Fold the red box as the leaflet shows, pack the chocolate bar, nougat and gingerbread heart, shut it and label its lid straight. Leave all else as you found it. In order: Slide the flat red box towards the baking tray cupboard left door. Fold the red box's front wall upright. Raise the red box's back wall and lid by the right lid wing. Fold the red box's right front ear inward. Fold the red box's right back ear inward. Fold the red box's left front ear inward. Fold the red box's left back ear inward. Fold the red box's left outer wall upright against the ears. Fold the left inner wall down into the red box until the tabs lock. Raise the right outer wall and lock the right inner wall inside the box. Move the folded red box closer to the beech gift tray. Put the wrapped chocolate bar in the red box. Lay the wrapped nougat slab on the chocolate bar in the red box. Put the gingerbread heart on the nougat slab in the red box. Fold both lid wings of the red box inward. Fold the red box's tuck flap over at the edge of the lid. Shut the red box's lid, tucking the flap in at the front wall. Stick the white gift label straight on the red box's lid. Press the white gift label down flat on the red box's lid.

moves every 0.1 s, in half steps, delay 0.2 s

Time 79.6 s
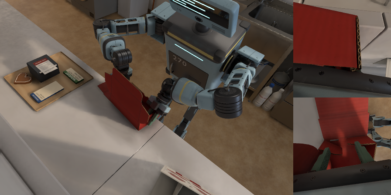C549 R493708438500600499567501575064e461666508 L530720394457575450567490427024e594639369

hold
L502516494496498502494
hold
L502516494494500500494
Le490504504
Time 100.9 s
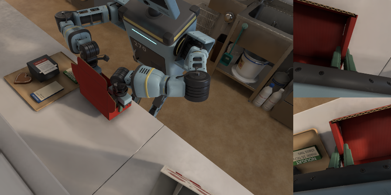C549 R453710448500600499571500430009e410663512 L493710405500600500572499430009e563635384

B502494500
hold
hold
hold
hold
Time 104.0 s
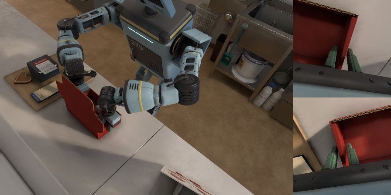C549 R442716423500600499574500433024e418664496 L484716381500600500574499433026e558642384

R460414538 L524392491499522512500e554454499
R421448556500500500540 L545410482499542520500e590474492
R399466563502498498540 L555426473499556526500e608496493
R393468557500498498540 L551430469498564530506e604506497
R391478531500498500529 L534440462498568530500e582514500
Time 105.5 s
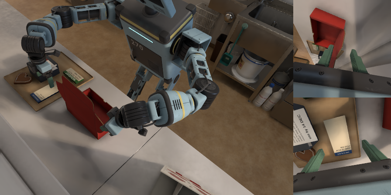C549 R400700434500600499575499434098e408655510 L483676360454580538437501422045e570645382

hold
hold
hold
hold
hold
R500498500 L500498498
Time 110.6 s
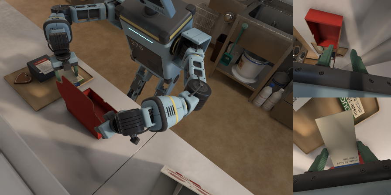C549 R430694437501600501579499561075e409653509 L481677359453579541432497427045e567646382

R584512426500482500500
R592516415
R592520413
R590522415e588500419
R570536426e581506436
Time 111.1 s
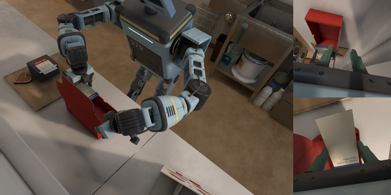C549 R453698417501600501567498574075e426655487 L481677359454579541432498427045e567646382

R551552439e570520452
R524570461e545532474
R505576476
R495566488
R498548494
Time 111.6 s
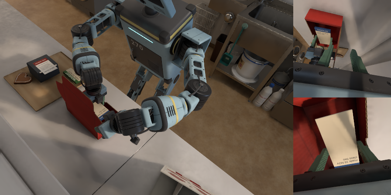C549 R465713403501600501567498574075e442660476 L481677359453579541432498427045e567646382

R500530498
R500520500
hold
R498502500
hold
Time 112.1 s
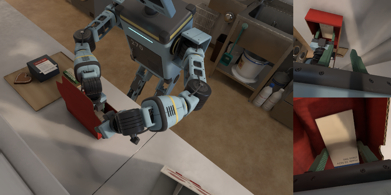C549 R464721402501600501567499574075e443665475 L481677359453579541432498427045e567646382

hold
hold
hold
R500500500500500500515
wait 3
R502492502
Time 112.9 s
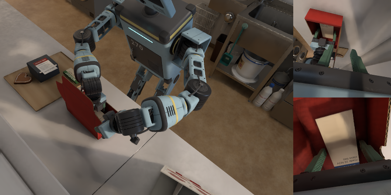C549 R464721402501600501567499574090e443665476 L481677359453579541432498427045e567646382

R504450506
R505410512
R487406527500500500497e465450518
R466428546e444462535
R439454563e423480556
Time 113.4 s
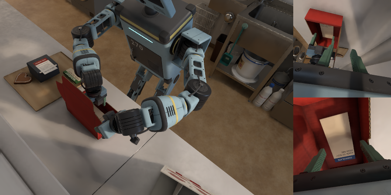C549 R464706405501600501567499574089e439658477 L481677359453578541432498427045e567646382

R422470576500500500497e413490570
R414478582e416494578
R416476582500498498497
R418480584502498498500
R422484588502500500497
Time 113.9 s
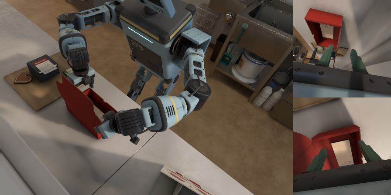C549 R445697425501600500567500574081e418654496 L481677359453579541432498427045e567646382

R435492595
R447500603502498500500e451502601
R455506610e457502608
R461508608e465504608
R467518598
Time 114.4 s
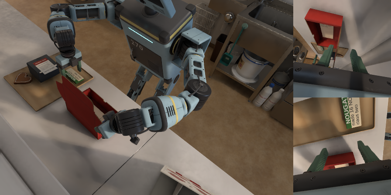C549 R428695451501600500566499575078e403655522 L481677359453578541432498427045e567646382

R474522579
R484514545
R495506514
hold
hold
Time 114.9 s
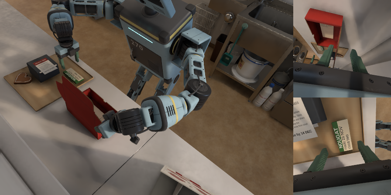C549 R422699468501600500566499575078e399657540 L481677359453579541432498427045e567646382

R502518500
R504540502
R506568502
R508582500500502500497
R506578500
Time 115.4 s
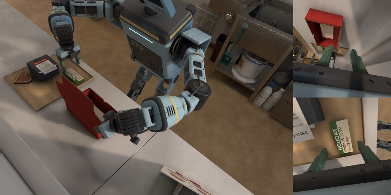C549 R423707468501600501566499575078e400661540 L481677359453579541432498427045e567646382

R504558500
R502532502500498500497
R500510500
R500502500498500500497
R500502500e500494502
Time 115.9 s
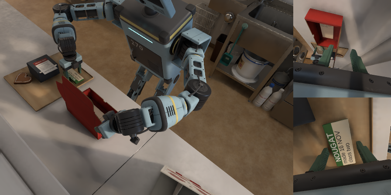C549 R424720468501600501566499575072e400667541 L481677359453579541432498427045e567646382

R500502500500500500497
R500502500
R500504500500500500497
hold
R500500500500500500497
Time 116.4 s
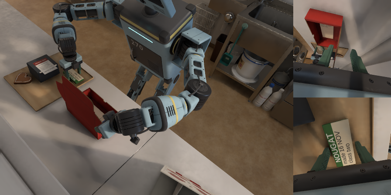C549 R424721468501600501566499575063e400667541 L481677359453579541432498427045e567646382

hold
R500500500500500500497
hold
R500500500500500500497
hold
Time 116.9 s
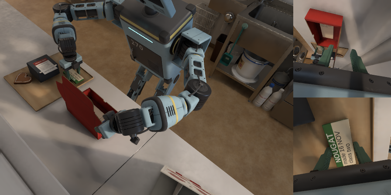C549 R424721468501600500566499575057e400667541 L481677359453579541432498427045e567646382

R500500500500500500497
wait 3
R500484500
R500462500
R502430502
R504408504
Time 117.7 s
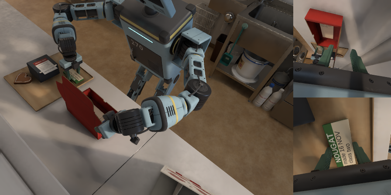C549 R424719468501600500566499575054e400665541 L481677359453579541432498427045e567646382

R510396498
R515404483e500452470
R521440443502502500500
R525480401
R530500378
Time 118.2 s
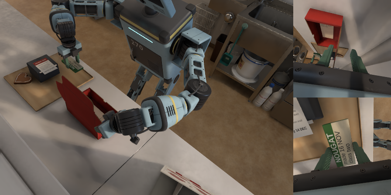C549 R426695466501600500566499575054e400655533 L481677359454579541432498427045e567646382

R532502378
R544504386
R557510395e557494399
R573516402e563494407
R585518408e570500412
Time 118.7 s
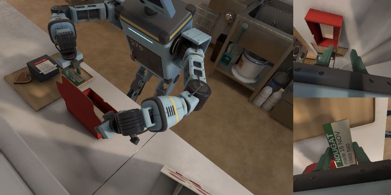C549 R436695435501600502567498574054e412654503 L481677359454579541432498427045e567646382

R592520413e578504414
R590522415e584506422
R576530422e583508434
R559544433
R532562452
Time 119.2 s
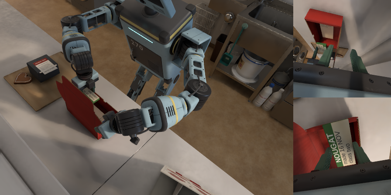C549 R459700411501600502567498574054e434655480 L481677359453579541432498427045e567646382

R508572470
R497562486
R498546494
R500530498
R500518500
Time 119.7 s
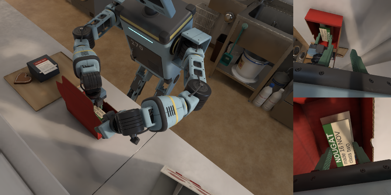C549 R465714402501600501567498574054e443661475 L481677359454579541432498427045e567646382

R500508500
hold
hold
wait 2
R500500502500500500515
hold
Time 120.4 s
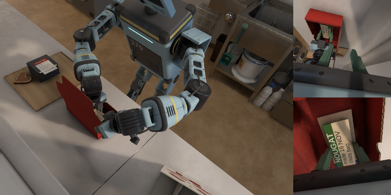C549 R465718402501600501567499574054e443664475 L481677359453579541432498427045e567646382

hold
hold
R500492500
R504450506500502500500
R505408516498506500509e478450509
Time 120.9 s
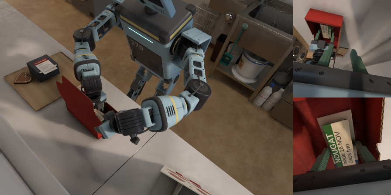C549 R465718402501600501567499574069e443664475 L481677359453579541432498427045e567646382

R478414539498522500500e449454527
R445442563500542500521e422474550
R420468578502556500500e411492569
R412474583500562500511e412494579
R410478587500564500500e418496584
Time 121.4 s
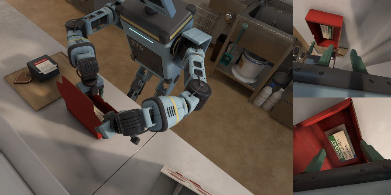C549 R455700414501600500584499553090e428655485 L481677359454579541432498427045e567646382

R410480587502564500506e426498588
R408480583502564500500e436496591
R404486581502564500500e444498591
R400492575500564500500e454500588
R397498569500562500500e462502584
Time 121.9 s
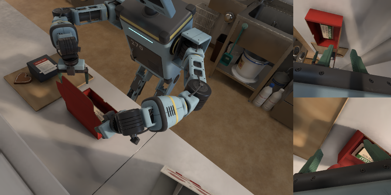C549 R431695437501600499600499497107e409654509 L481677359453579541432498427045e567646382

R395500567502562500500e470502580
R395502565502564500500e478502571
R391500554500564502500e485498559
R386500544500562502500e490498543
R381502530500562500500e495498520
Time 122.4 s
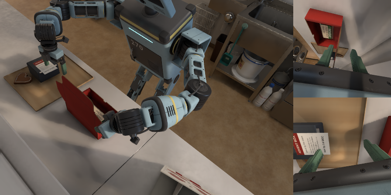C549 R403694454501600499581499441107e401654530 L481677359453579541432497427045e567646382

R379500516500562500500e500494498
R376502506500564502500
R382508500502560502500
R403516489502550502500
R423526480500542502500
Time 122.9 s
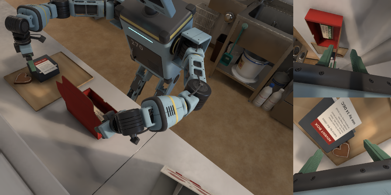C549 R370695458501600499535499406107e402653528 L481677359453579541432498427045e567646382

R451526478500528502500
R477514489500512502500
hold
hold
hold
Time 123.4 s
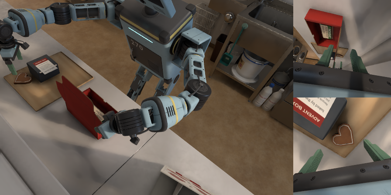C549 R358699455501600499514499401107e406654516 L481677359453579541432498427045e567646382

R500500498500500502500
R500504498
R500518500
R498538500
R496564500
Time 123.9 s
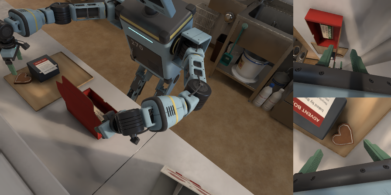C549 R358700455500600499514499401107e405654516 L481677359453579541432498427045e567646382

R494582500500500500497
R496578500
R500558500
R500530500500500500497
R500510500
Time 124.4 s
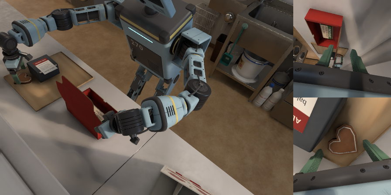C549 R358719455500600499514499401104e406663516 L481677359453579541432498427045e567646382

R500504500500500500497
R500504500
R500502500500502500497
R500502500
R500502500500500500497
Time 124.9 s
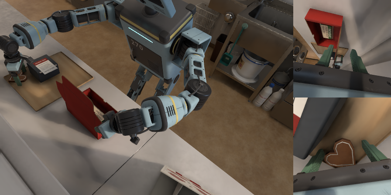C549 R357721455500600499513499401095e406664515 L481677359453579541432498427045e567646382

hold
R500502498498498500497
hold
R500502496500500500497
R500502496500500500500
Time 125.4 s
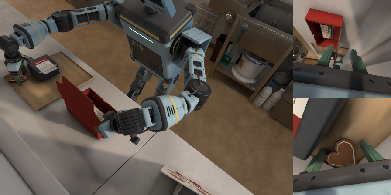C549 R358721456500600499513499401090e406664516 L481677359453579541432498427045e567646382

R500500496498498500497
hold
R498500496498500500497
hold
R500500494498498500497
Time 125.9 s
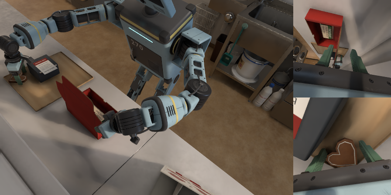C549 R358721456500600499513500401082e406664516 L481677359453579541432498427045e567646382

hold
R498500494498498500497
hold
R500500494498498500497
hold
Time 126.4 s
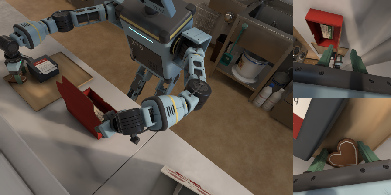C549 R358721456500600500513500401078e406664515 L481677359453579541432498427045e567646382

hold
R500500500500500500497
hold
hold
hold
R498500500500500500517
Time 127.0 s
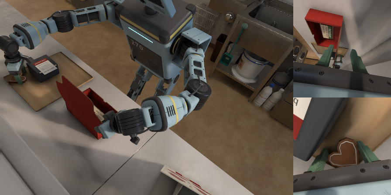C549 R358721456500600500513500401076e406664515 L481677359453579541432498427045e567646382

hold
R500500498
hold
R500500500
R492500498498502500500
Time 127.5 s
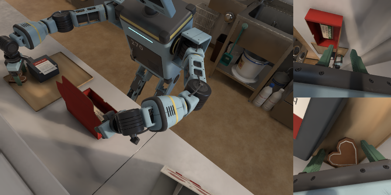C549 R358721456500600500512500401093e407664515 L481677359453579541432498427045e567646382

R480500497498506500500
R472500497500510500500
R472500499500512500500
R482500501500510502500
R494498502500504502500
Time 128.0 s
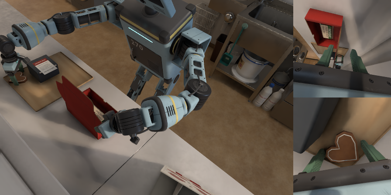C549 R352721455501600499506499400093e412662505 L481677359453579541432498427045e567646382

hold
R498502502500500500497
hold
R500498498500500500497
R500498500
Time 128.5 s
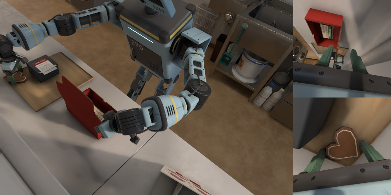C549 R351721456500600499504499400090e413662503 L481677359453579541432498427045e567646382

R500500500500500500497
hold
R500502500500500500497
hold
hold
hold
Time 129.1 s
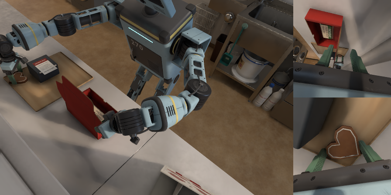C549 R351721456500600499504499400083e413662503 L481677359453579541432498427045e567646382

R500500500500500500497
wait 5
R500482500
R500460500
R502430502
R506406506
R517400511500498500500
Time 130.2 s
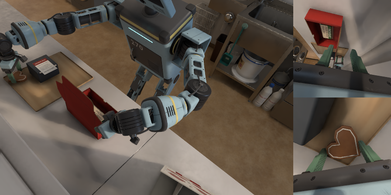C549 R352715456500600499504499400082e410659507 L481677359453579541432498427045e567646382

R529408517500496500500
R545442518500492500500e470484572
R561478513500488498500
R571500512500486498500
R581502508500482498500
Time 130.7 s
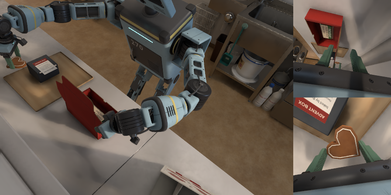C549 R358694459499600499508499400082e404653520 L481677359453579541432498427045e567646382

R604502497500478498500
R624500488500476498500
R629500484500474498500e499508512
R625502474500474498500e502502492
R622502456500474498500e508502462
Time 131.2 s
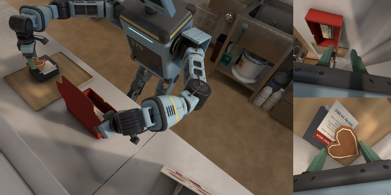C549 R386694459499600499527499404082e400657534 L481677359453579541432498427045e567646382

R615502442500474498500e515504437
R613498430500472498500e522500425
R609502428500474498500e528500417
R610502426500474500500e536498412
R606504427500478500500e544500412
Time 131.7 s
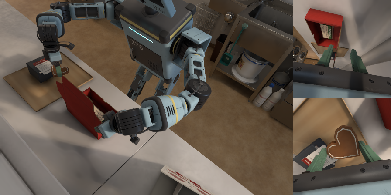C549 R414694448500600499548499412082e403657522 L481677359453579541432498427045e567646382

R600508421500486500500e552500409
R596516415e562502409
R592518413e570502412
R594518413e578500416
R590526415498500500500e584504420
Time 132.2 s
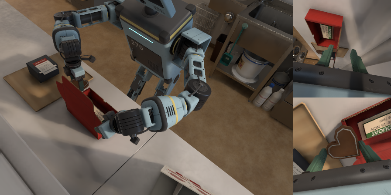C549 R444697425500600500561500421082e420657493 L481677359454579541432498427045e567646382

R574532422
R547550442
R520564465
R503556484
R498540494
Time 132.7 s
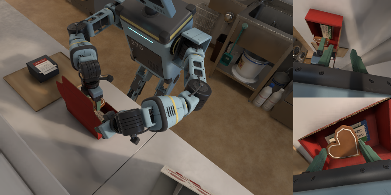C549 R463707405500600500561500421082e439661478 L481677359453579541432498427045e567646382

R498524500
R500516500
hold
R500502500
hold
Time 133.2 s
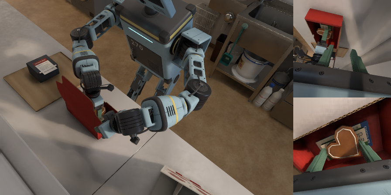C549 R463715404500600499561499421082e440664477 L481677359453579541432498427045e567646382

hold
R500500500500500500515
hold
hold
hold
R500482502500498500500
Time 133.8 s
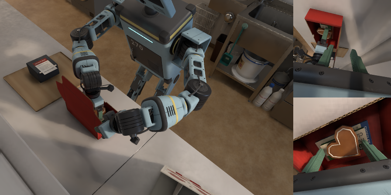C549 R463715404500600499561499421097e439664478 L481677359453579541432498427045e567646382

R498438506498496500500
R491408516494486498482e469452518
R472420539486466499500e432462547
R455444558478450499470
R445456569474440499500
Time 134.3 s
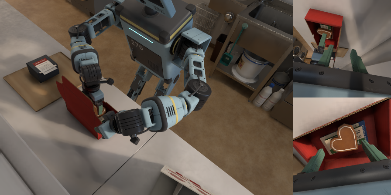C549 R462701407501600495567496426085e432657482 L481677359453578541432497427045e567646382

R443458565472436499489
R441458559472436499500
R438458551472436501492
R438460543474436501500
R438460535474436499500
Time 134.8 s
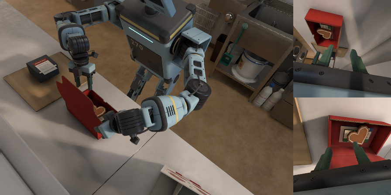C549 R447689424509596472596484476047e410659508 L481677359453579541432498427045e567646382

R437458521472434499500
R438462509472434499500
R442464499472434501500e491502522
R447472483474438501500
R454486454476444501500
